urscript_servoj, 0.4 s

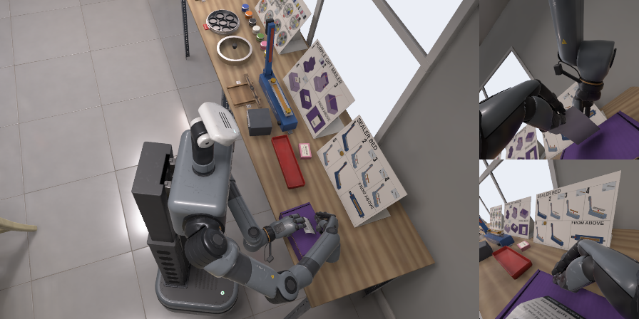R joints 54 24 -77 65 129 -29 -17, 520 111 900, -47 57 -67, 77 64 0, 0, tips 16 42 123, 24 52 125, 6 53 125, -12 44 117. L joints -4 7 -60 101 89 89 -95, 435 35 966, 69 44 -58, -52 -26 -81, 0, tips 17 -41 124, 24 -54 125, 6 -54 125, -13 -49 121. Torso joints 818. Base. Camera 145 -560 2458, 1 51 -86, 99 9 6
servoj([0.9418, 0.4187, -1.3483, 1.1268, 2.2496, -0.5012, -0.3022]) # right
rq_move(255) # right
set_thumb([0.016, 0.042, 0.123]) # right
set_index([0.024, 0.052, 0.125]) # right
set_middle([0.006, 0.053, 0.125]) # right
set_ring([-0.012, 0.044, 0.117]) # right
servoj([-0.0763, 0.1242, -1.0488, 1.7596, 1.5458, 1.5608, -1.6607]) # left
rq_move(255) # left
set_thumb([0.017, -0.041, 0.124]) # left
set_index([0.024, -0.054, 0.125]) # left
set_middle([0.006, -0.054, 0.125]) # left
set_ring([-0.013, -0.049, 0.121]) # left
set_torso([0.818])
set_base([0.000, 0.000, 0.0000])

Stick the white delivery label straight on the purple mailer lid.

servoj([0.9345, 0.4092, -1.3374, 1.1097, 2.2507, -0.5118, -0.3164]) # right
set_thumb([0.016, 0.044, 0.122]) # right
set_index([0.024, 0.050, 0.124]) # right
set_ring([-0.013, 0.051, 0.121]) # right
servoj([-0.0775, 0.1284, -1.0402, 1.7946, 1.5489, 1.5517, -1.6918]) # left
set_thumb([0.018, -0.048, 0.121]) # left
set_index([0.024, -0.050, 0.123]) # left
set_middle([0.006, -0.051, 0.124]) # left
set_base([0.000, 0.000, -0.0004])
